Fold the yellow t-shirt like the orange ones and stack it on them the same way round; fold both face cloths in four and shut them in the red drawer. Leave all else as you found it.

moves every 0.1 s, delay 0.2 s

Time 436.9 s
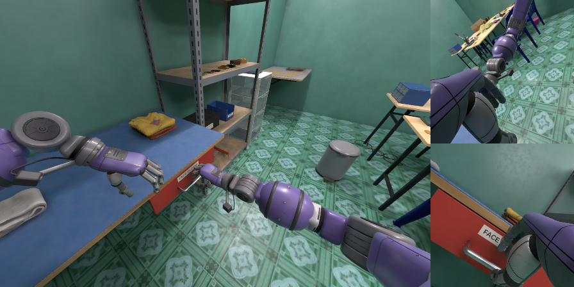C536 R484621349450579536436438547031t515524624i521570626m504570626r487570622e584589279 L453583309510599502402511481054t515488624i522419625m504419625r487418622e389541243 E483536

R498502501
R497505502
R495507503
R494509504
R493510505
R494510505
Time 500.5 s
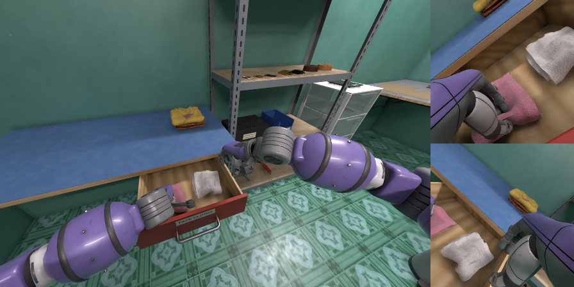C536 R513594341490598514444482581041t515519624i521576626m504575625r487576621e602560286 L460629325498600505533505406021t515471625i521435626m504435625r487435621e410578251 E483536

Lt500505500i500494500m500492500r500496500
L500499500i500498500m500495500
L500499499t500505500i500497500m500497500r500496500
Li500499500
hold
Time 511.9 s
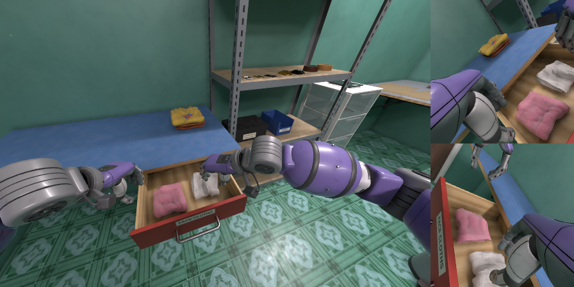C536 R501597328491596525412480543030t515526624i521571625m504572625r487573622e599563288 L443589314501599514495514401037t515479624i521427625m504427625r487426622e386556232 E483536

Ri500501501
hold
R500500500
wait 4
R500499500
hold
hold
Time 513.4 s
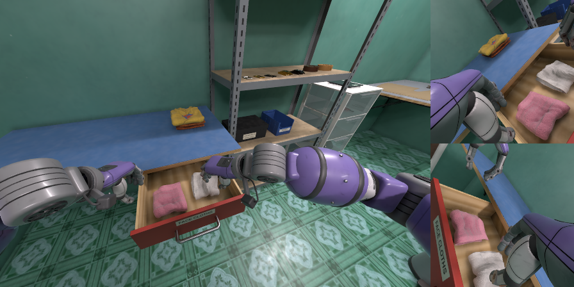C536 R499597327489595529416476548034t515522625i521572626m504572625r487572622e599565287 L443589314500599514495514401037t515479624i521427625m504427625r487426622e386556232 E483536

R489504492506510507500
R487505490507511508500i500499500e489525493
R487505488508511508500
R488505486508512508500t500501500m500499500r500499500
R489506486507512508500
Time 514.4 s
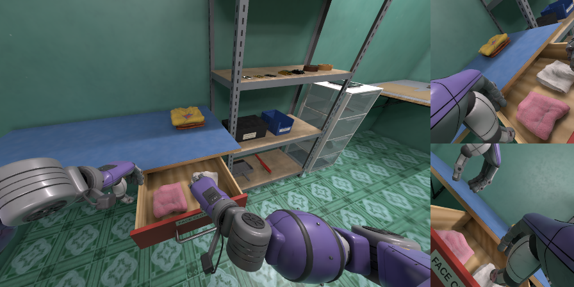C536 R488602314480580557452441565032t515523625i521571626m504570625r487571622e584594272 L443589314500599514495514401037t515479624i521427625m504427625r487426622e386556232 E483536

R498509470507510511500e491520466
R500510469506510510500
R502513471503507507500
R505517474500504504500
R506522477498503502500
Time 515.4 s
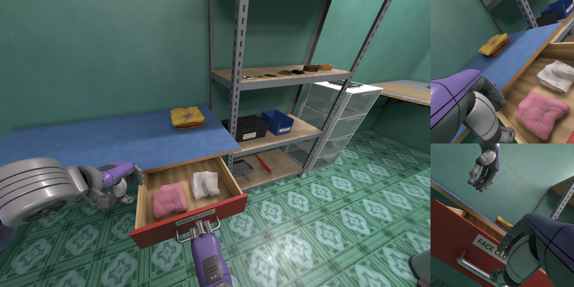C536 R489618292478575563476433570032t515523625i521570626m504570625r487571622e582605247 L443589314500599514495514401037t515479624i521427625m504427625r487426622e386556232 E483536

R500507503
hold
R500500500
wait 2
R499502502
R498504504
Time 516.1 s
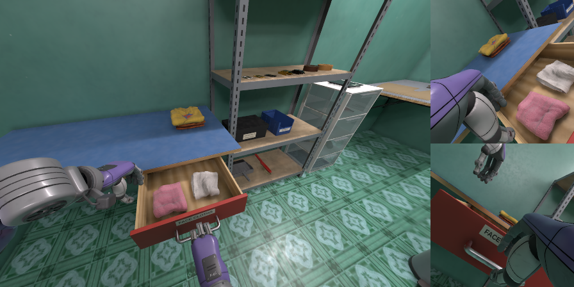C536 R489622293479576561475435572032t515523625i521570626m504570625r487571622e581605247 L443589314500599514495514401037t515479624i521427625m504427625r487426622e386556232 E483536

R498507506
R498509507
R497510507
R497510508
R497510508
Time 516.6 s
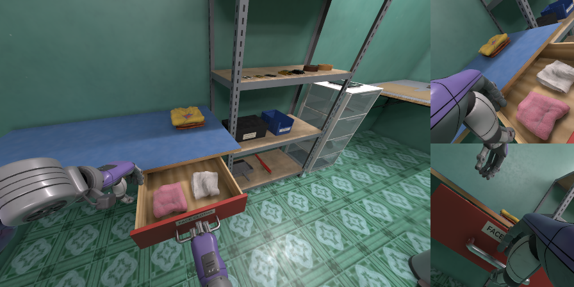C536 R488626296479576561475435572032t515523625i521570626m504570625r487571622e580605248 L443589314500599514495514401037t515479624i521427625m504427625r487426622e386556232 E483536

R498509507e498499507
R498508506
R498506505
hold
hold
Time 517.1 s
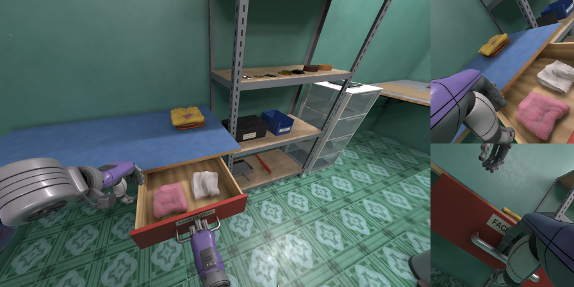C536 R486631300479576561475435572032t515523625i521570626m504570625r487571622e579606250 L443589314500599514495514401037t515479624i521427625m504427625r487426622e386556232 E483536

Rt500503500i500497500m500497500r500497500
Rt500506500i500494500m500495500r500495500
Rm500495500r500495500
Rt500505500i500494500m500495500r500495500
Rt500505500i500494500m500495500r500495500
Rt500505500i500494500m500495500r500495500
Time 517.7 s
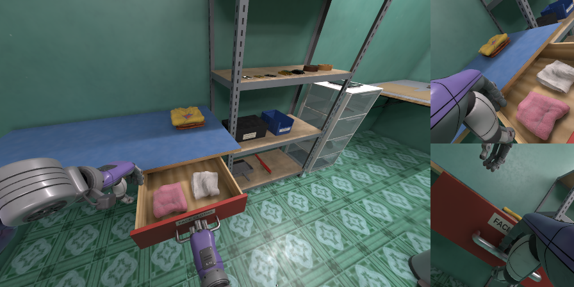C536 R486631300479576561475435572020t515529625i521563626m504565625r487565622e579606250 L443589314500599514495514401037t515479624i521427625m504427625r487426622e386556232 E483536

Rt500505500i500494500m500495500r500495500
Rt500505500m500495500r500499500
Rt500505500i500499499m500495500r500501500
Rt500505500m500494500
Rt500505499m500499499
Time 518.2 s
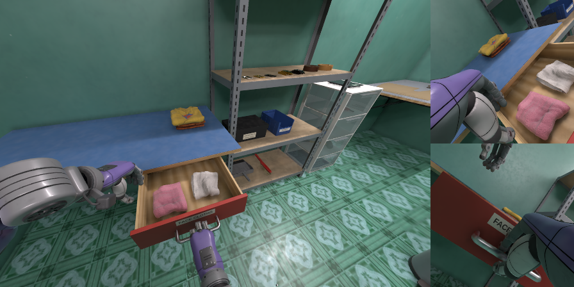C536 R486631300479576561475435572005t515538625i521558626m504557626r487562622e579606250 L443589314500599514495514401037t515479624i521427625m504427625r487426622e386556232 E483536

Rt500503500i500498500m500498499r500499500
Rt501509496i500493498m500496498r500498499
Rt502522490i499485494m501491496r500496498
Rt504533481i498478490m501488494r501494498
Rt505533479i498477489m501488493
Rt504531480m500489494r501495498
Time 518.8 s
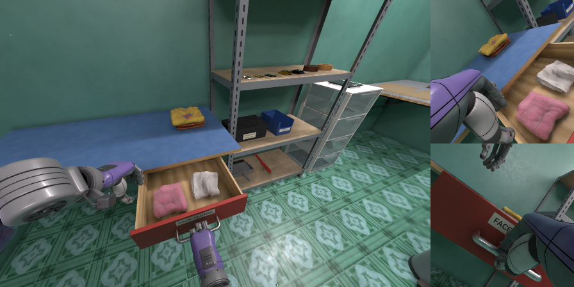C536 R486631300479577561475436572000t516545622i522556625m505553625r487560621e579606250 L443589314501599514495514401037t515479624i521427625m504427625r487426622e386556232 E483536

Rt504530482r500495498
R499496501
R499496504i497478489
R497495508
R496495513m502493497r501498500
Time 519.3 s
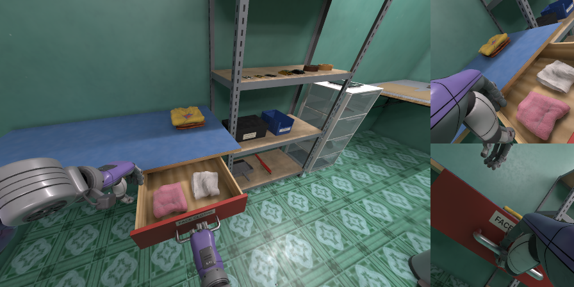C536 R486632301479577560475436573000t515547622i522554624m503550623r488557620e579606251 L443589314500599514495514401037t515479624i521427625m504427625r487426622e386556232 E483536

R494495518t507531481i499481490r500499500
R493495521m501494497r500499500
R493495522r500498500
R493494522t506532481
R493494523
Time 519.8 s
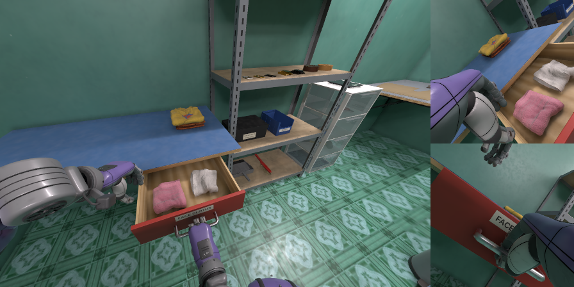C536 R483632307479577560475436572000t514546622i520552624m504548623r488554620e576606254 L443589314500599514495514401037t515479624i521427625m504427625r487426622e386556232 E483536

R493494522t506532480r500498500e493498515
R493494522
R493494522500500500500
R493494522r500498499
R493494523
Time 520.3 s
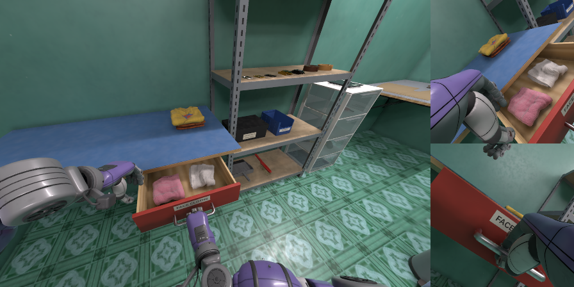C536 R480632316479577561475436572000t514546622i520552624m504548623r488552620e572606259 L443589314500599514495514401037t515479624i521427625m504427625r487426622e386556232 E483536

R494494522
R494494523
R494494522e492496514
R493494522
R493494522
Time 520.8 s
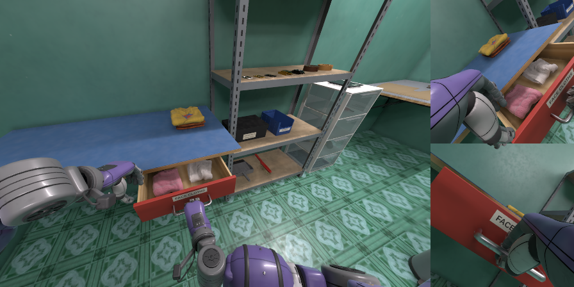C536 R477632326479577560474436573000t514546622i520552624m504548623r488551619e568605264 L443589314500599514495514401037t515479624i521427625m504427625r487426622e386556232 E483536

R494494523
R494493523
R494493522
R493493523
R493493522
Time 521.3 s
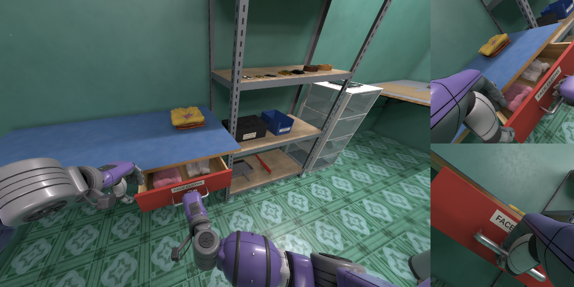C536 R474632335479577560474436573000t514546622i520552624m504548623r488551619e564604268 L443589314500599514495514401037t515479624i521427625m504427625r487426622e386556232 E483536

R494493521e492494513
R495493519e493494513
R496493516
R497493514
R497493513
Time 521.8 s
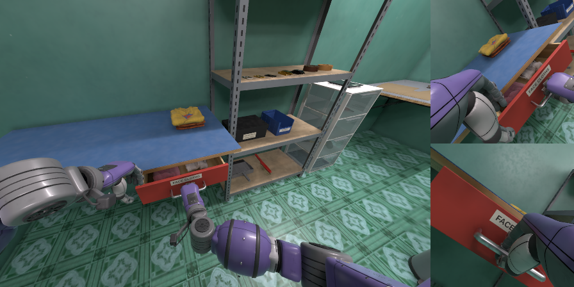C536 R471632343479577560474436573000t514546622i520552624m504548623r488551619e560602273 L443589314500599514495514401037t515479624i521427625m504427625r487426622e386556232 E483536

R497493513
R497493513
R497493513
R497493513
R497493513
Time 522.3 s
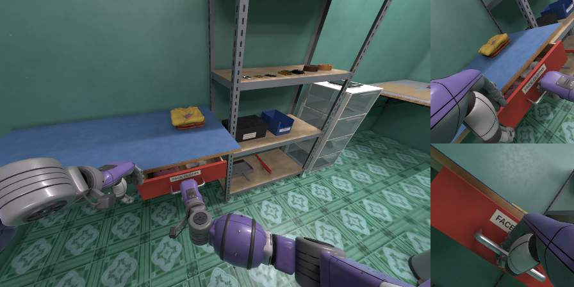C536 R470632346479577560474436573000t514546622i520552624m504548623r488551619e557602274 L443589314500599514495514401037t515479624i521427625m504427625r487426622e386556232 E483536

R497493513
R497493513
R497493513
R497493512
R498493510
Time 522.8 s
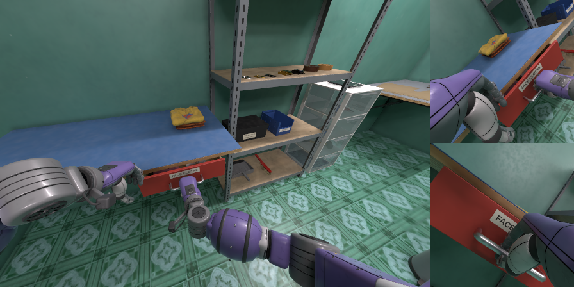C536 R468632351479577560474436573000t514547622i520552624m504548623r488551619e554601276 L443589314500599514495514401037t515479624i521427625m504427625r487426622e386556232 E483536

hold
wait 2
R500494505
R500494506
R499495507
R499495507
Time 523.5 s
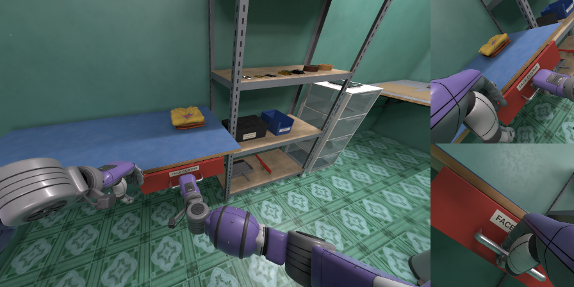C536 R467633353479577560474436572000t514547622i520552624m504548623r488551619e553600277 L443589314501599514495514401037t515479624i521427625m504427625r487426622e386556232 E483536

R499495507
R499496507
hold
R499496506
R499496507
